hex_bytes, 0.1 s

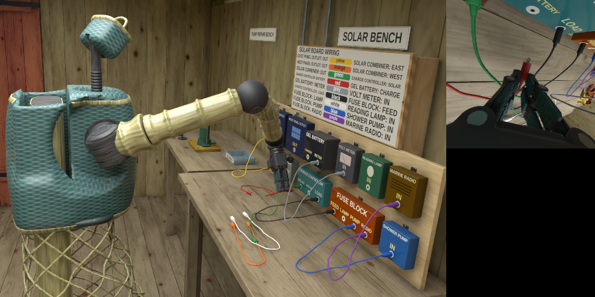R 297 623 1739, 19 87 -46, 17 -49 -86, 13. Base. Camera 726, 1 26 97, 100 -5 0

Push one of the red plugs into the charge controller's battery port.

8A37F98457DD8327A5FED800800800
